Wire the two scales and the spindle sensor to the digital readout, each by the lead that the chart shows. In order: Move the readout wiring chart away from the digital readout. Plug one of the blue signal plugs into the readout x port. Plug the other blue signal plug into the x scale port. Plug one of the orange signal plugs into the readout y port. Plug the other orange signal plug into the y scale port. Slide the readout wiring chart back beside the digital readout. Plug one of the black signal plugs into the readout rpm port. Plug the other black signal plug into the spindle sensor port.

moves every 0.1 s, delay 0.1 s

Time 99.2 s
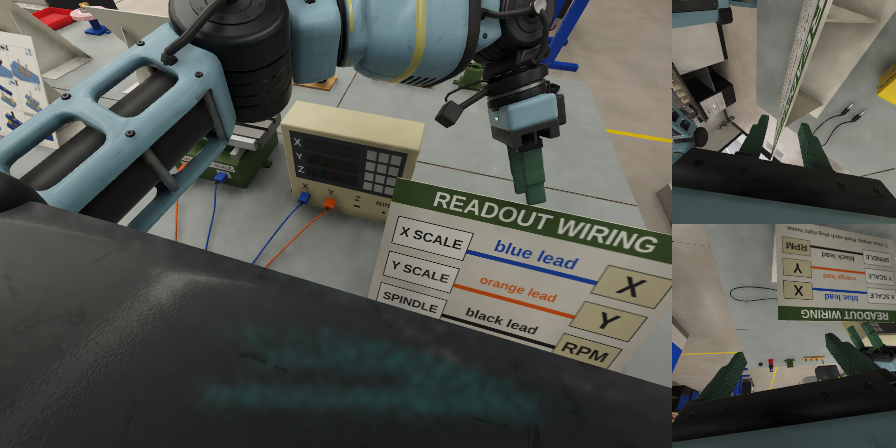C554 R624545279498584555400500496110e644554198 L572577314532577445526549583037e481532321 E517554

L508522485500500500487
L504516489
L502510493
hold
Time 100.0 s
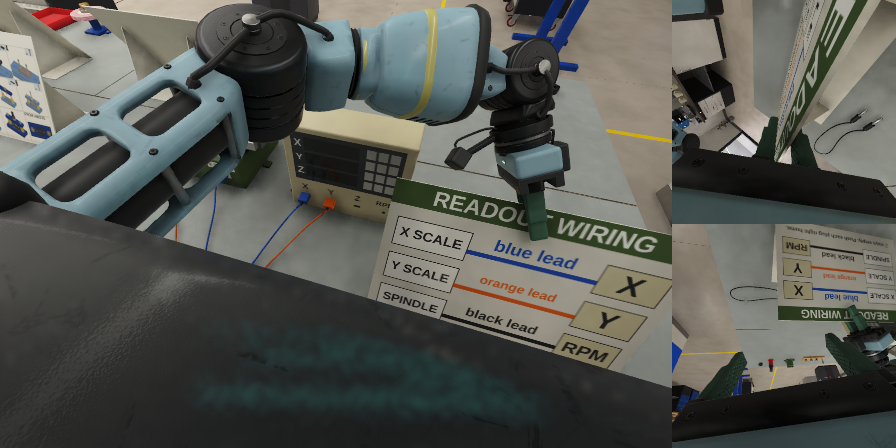C554 R624545279498584555400500496110e644554198 L575586308532577445526549583004e482536321 E517554

hold
hold
hold
L493492497e492489503
L485485495
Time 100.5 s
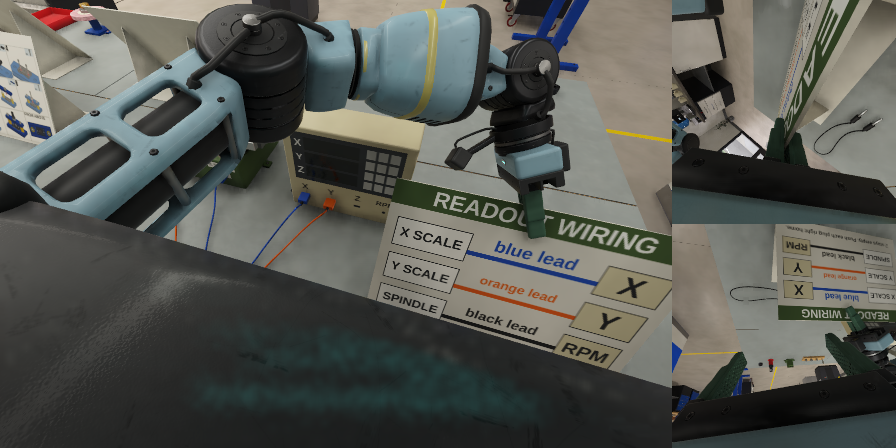C554 R624545279498584555400500496110e644554198 L574586307532577445526549583002e481534322 E518554

L473483498
L464487501
L460491504
L460494506
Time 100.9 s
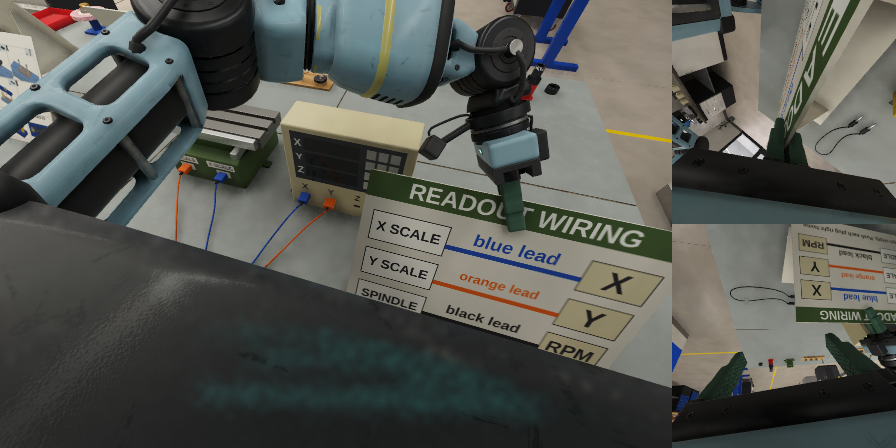C554 R624545279498584555400500496110e644554198 L560580307532577445526548584002e466528327 E517554

L460496507
L459496507
L459497507e461494504
L460497508
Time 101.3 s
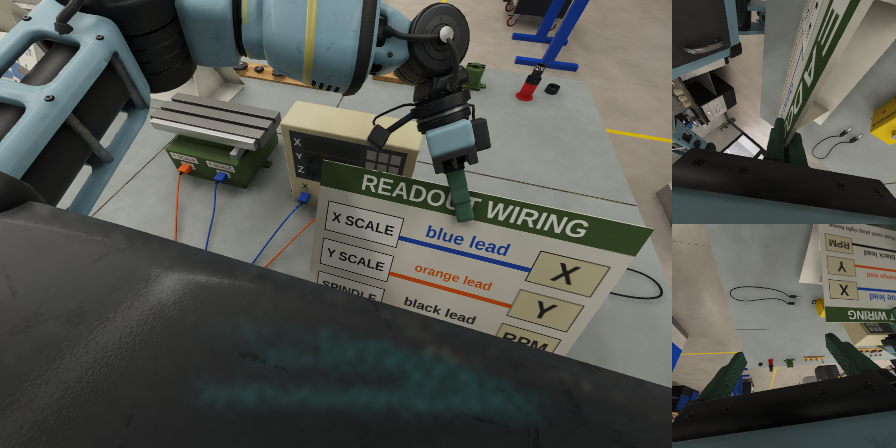C554 R624545279498584555400500496110e644554198 L542579310532577445526548584002e448526330 E517554

L460497508
L460498509
L460499509
L460499509
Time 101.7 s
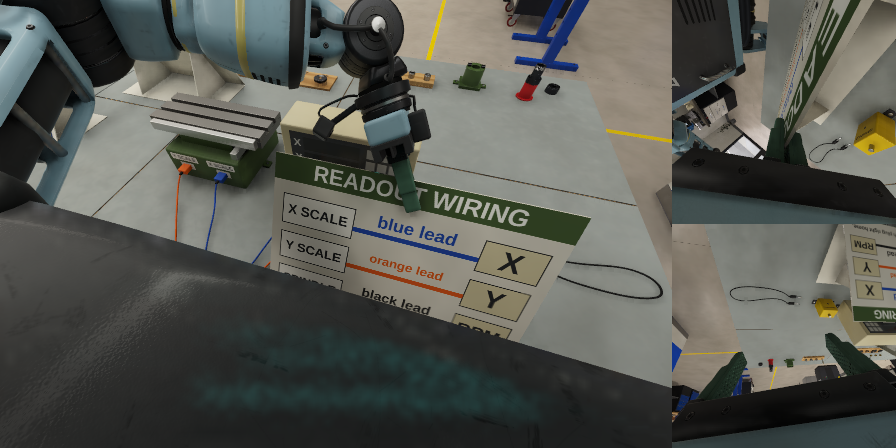C554 R624545279498584555400500496110e644554198 L525578314532577445526548583002e432526329 E517554

L460499509500500500500e464499494
L460499509e465499492
L460499509e466502491
L460499509e467503489
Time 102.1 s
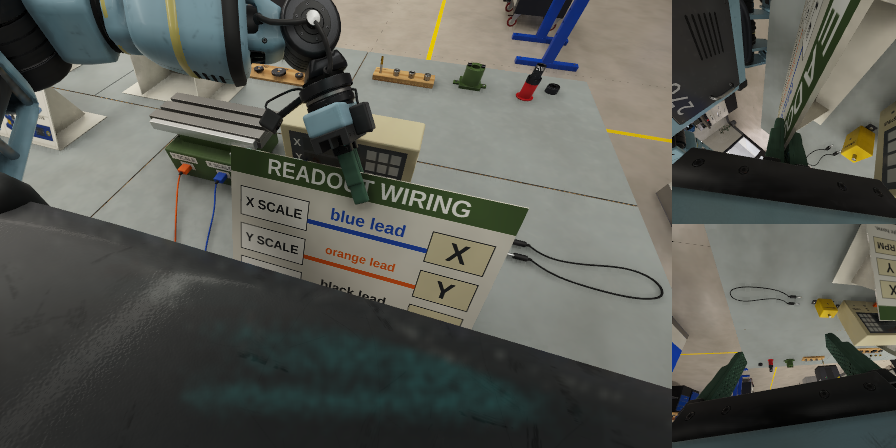C554 R623545279498584555400500496110e644554198 L507578318532577446526548584002e416526326 E517554

L460500509e468504488
L460500509e469504487
L460501509
L461501510
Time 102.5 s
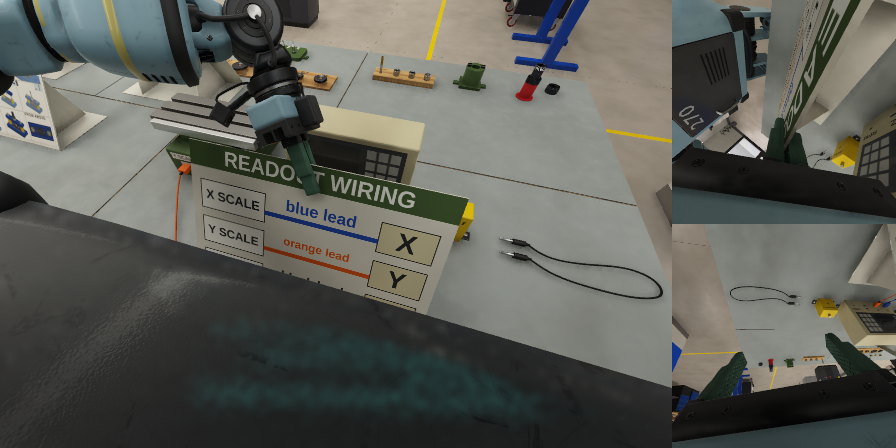C554 R624545279498584555400500496110e644554198 L490578322532577445527548583002e402528320 E517554

L461501511
L461503511
L463505512
L468507514e486504490
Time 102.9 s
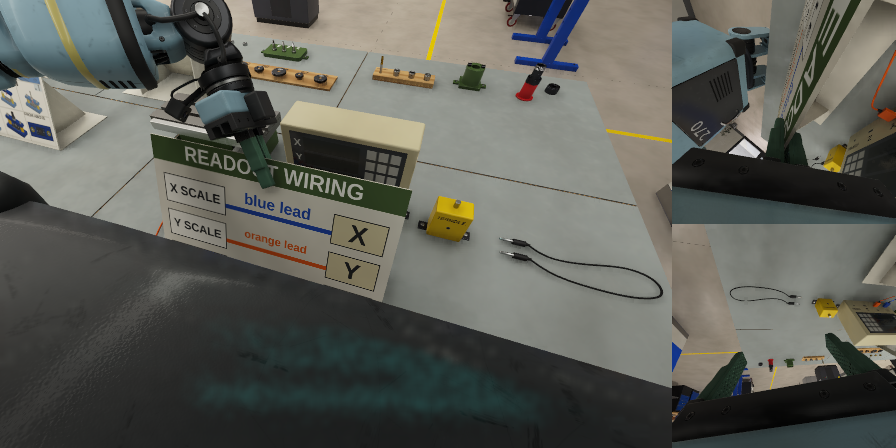C554 R624545279498584555400500496110e644554198 L473580327532577445527548583002e391532314 E517554

L478508515e494501496
L490507516
L498506516
L503503517
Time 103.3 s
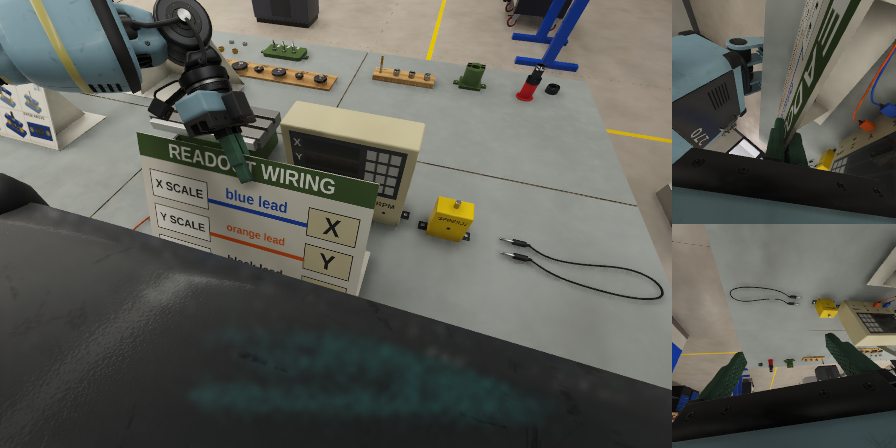C554 R623545278498584555400500496110e644554198 L467583333532577445527549583002e390532313 E517554

L505503518
L506502519
L506501520
L506500520
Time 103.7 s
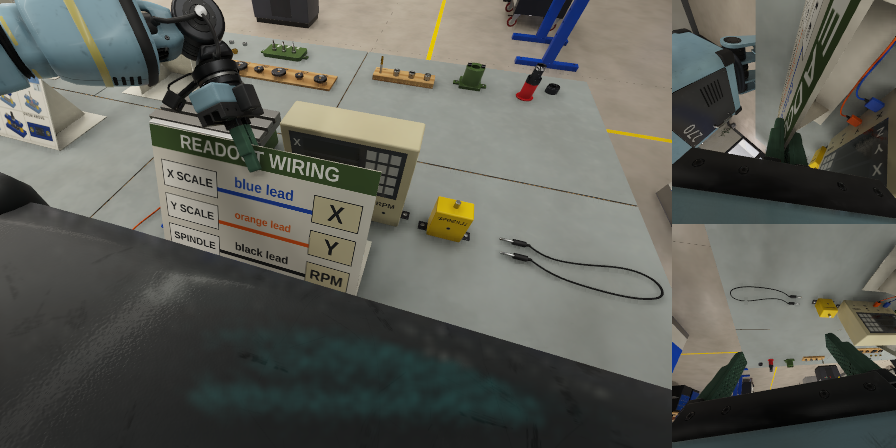C554 R623545279498584555400500496110e644554198 L469584341532577445526549583002e397533318 E517554

L506500517
L505499514
L503501508
L501503503
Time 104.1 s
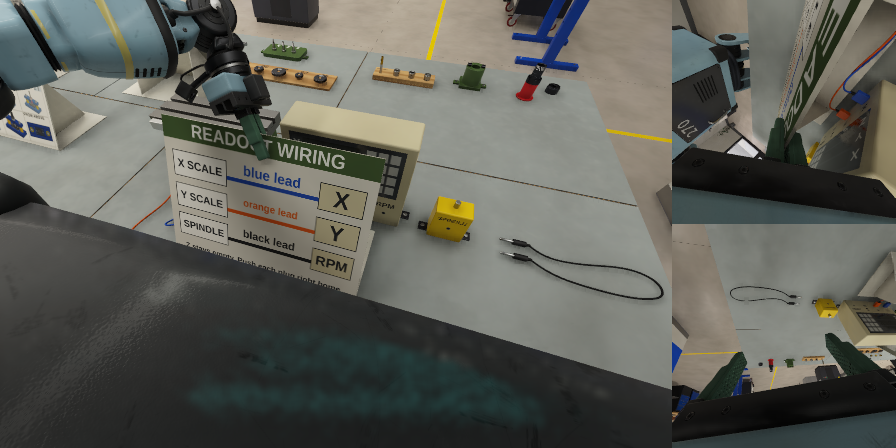C554 R623545279498584555400500496110e644554198 L471584347532577445526548583002e401533321 E517554

L500503500
L499502500
hold
L500500500
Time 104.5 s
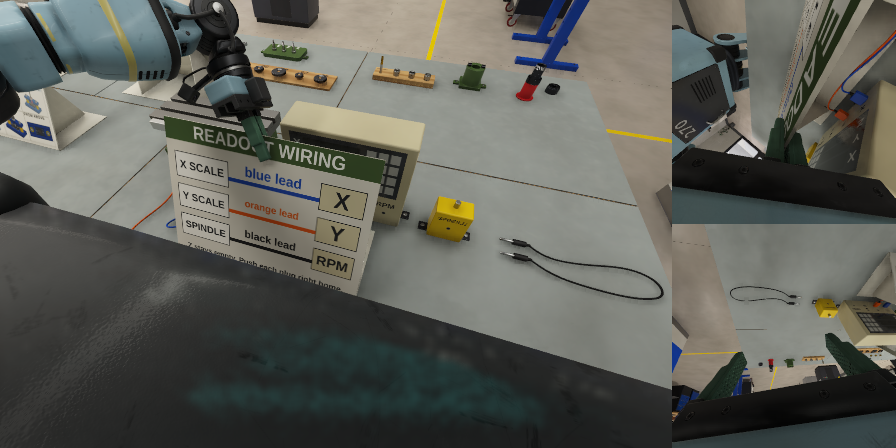C554 R623545279498584555400500496110e644554198 L471585348532577445526549583002e402534321 E517554

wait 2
L500501500
L500502500
L500502500
L500503500
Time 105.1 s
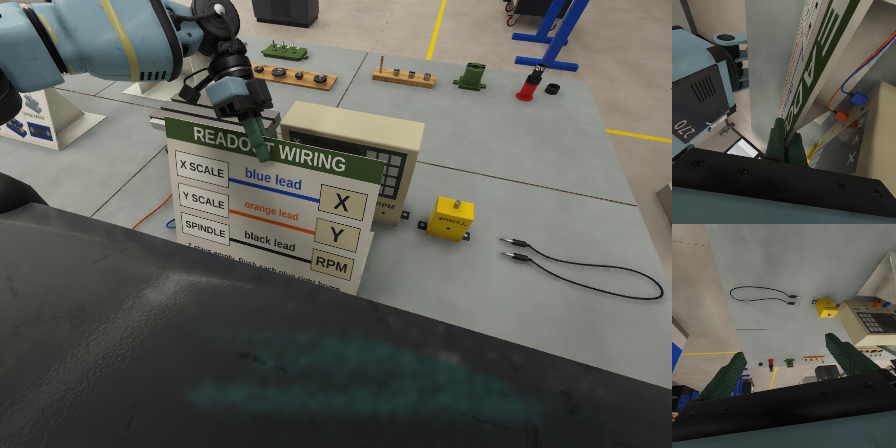C554 R623545279498584555400500496110e644554198 L471586348532577445526549583002e402534321 E517554

hold
hold
hold
L500499500500500500500
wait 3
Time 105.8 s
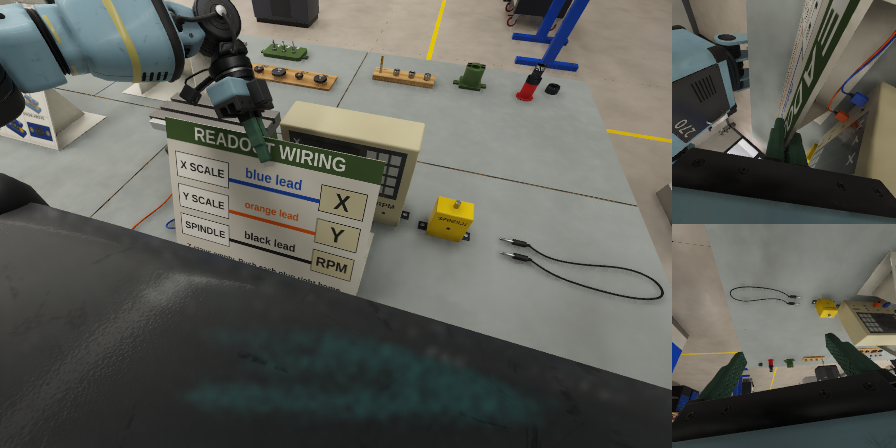C554 R623545279498584555400500496110e644554198 L472586348532577444526550583002e402534321 E517554

L500500500500500500537
hold
hold
hold
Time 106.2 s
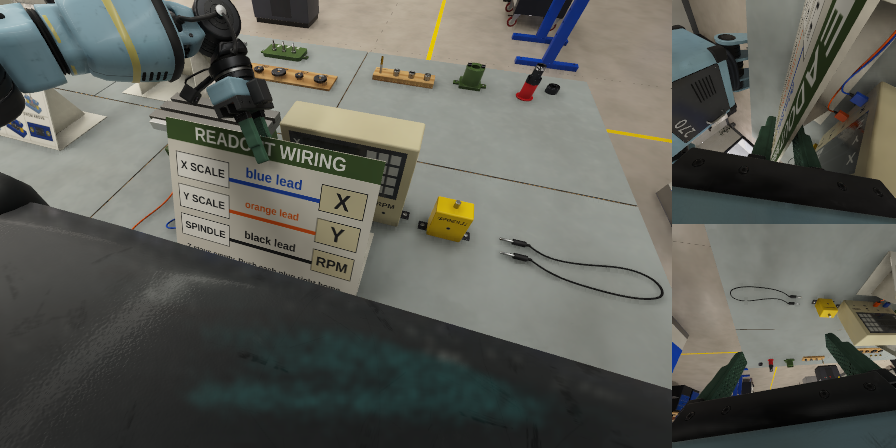C554 R623545279498584555400500496110e644554198 L472586348532577444526550583038e402534322 E517554

hold
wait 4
Re500505505
Re500509510
Re500510512
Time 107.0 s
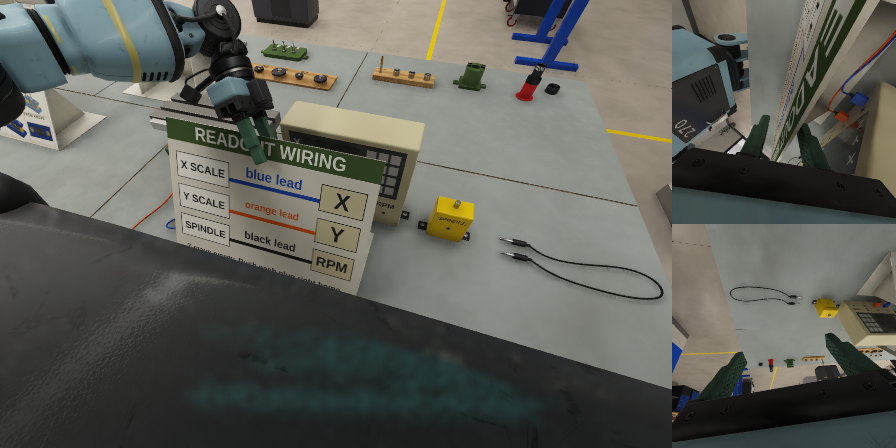C554 R624545279498584555400500496110e644556201 L472586348532577444526550583039e403534322 E517554

R502501502500497500460 L500498502
R506500505500490500460e500507508 L501490505501500500500
R512500511500482500460 L503481509
R517502519500477500460 L505476513
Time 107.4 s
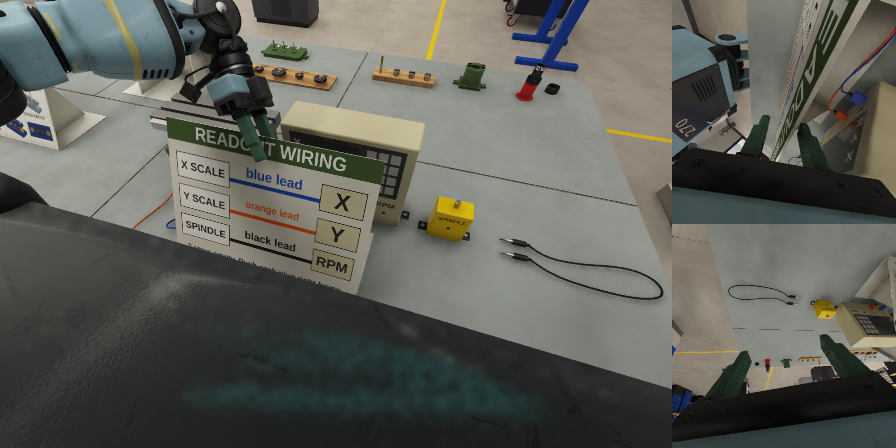C554 R625545280492584554401500485082e644559204 L472583349532577445526549583039e404533322 E517554

R518504526500475500460 L505472514
R515506532500473500468 L504470513501500500500
R508510536500473500500e501497537 L501470509504501502500
R501516540500473500500e499497538 L495470504506502504500
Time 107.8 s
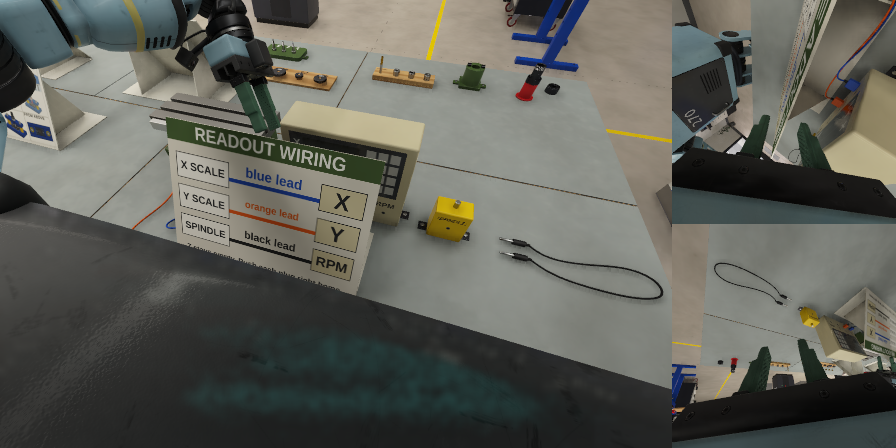C554 R632547292472584547414499449028e644556215 L473571355531578446526548584039e409528324 E517554

R495523541501474500500e496498538 L490472500509502506500
R488530541501475499500e494500535 L485476498511503508500
R484538538501478499500e492506533 L482483497512503509500
R482546535500482500500e491515531 L480490497512503509500
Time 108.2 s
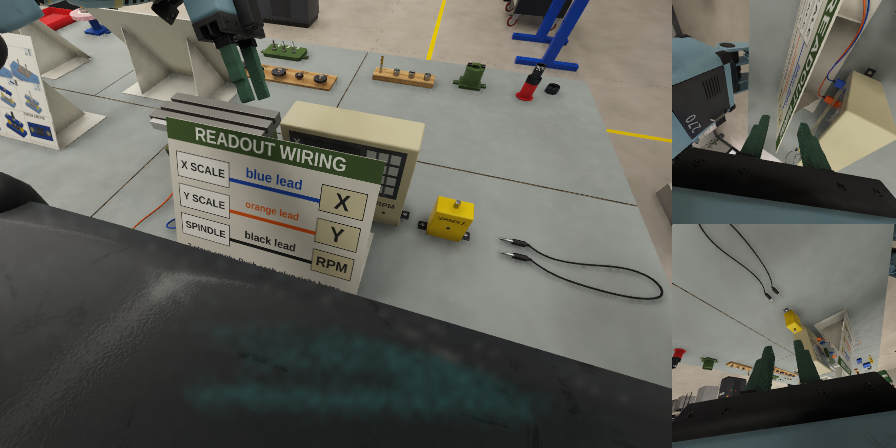C554 R629558310456584533440500420028e642557231 L469560355521588457525538589039e406520320 E517554

R482549530500485500500 L479490497512503508500
R482551524500487500500 L479493497511503508500e486489488
R484552520501490500500 L479494496512503508500
R487555516501492500500 L479496496512503509500
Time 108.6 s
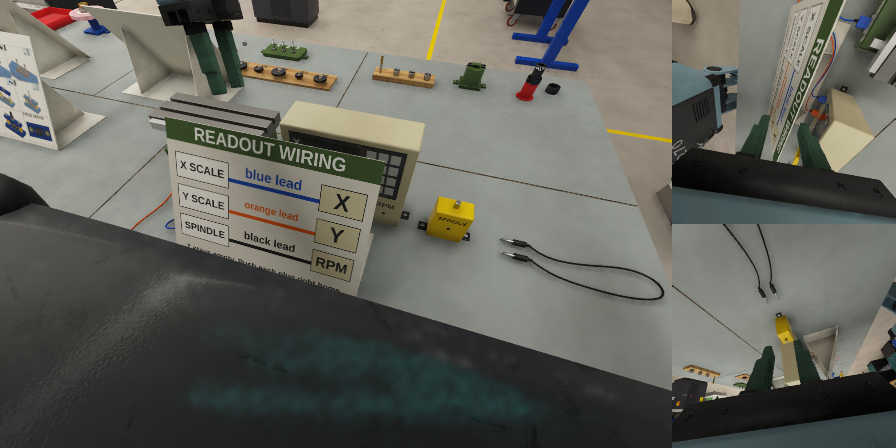C554 R622579321450584522459499409028e637565240 L459556353508596473525524594039e399515314 E517554

R489558512500494499500 L478498497512503509500
R491558510500497499500 L478498497512503509500
R492557508500499500500 L478498497512503508500
R495555505 L479499497511503508500
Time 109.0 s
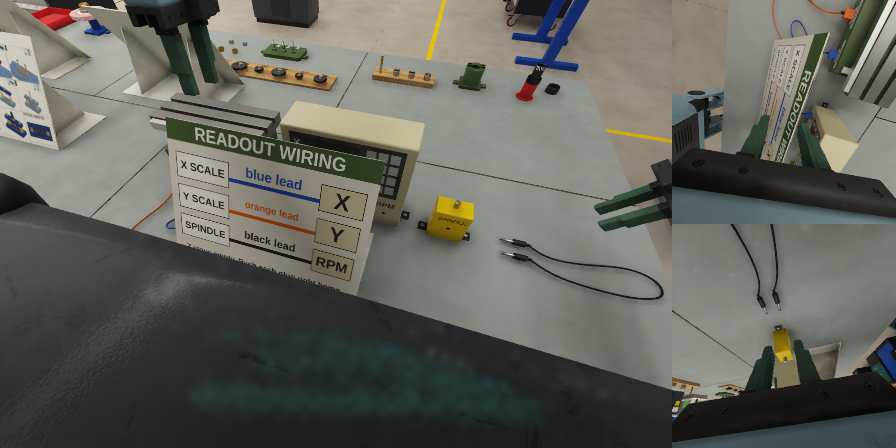C554 R617605327449584518467500406028e633575242 L450555352494599491527510596039e392515309 E517554

R497549503 L481499497509503507500
R498540502 L486499498507502506500
R500527501 L490500499505501504500
R500515500 L494500499
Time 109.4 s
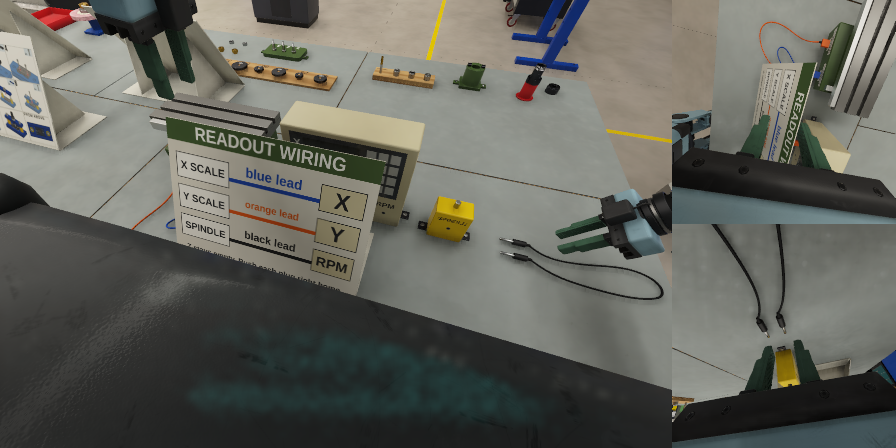C554 R616625328449584518467500406028e629582243 L443554351485599505530500595039e388515306 E517554

R500507500 L496500499
hold
hold
hold
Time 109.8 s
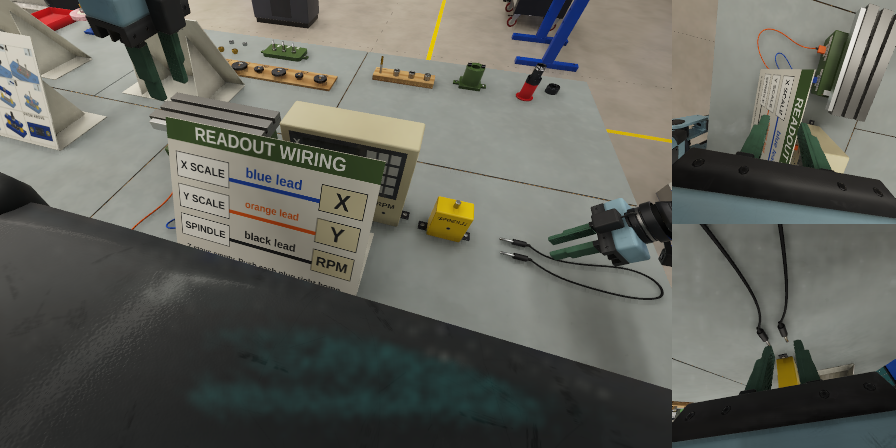C554 R616627328449584518466500406028e629582243 L441554351484599506530499595039e387516305 E517554

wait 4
R500499499
hold
hold
R499500500
hold
R499501501
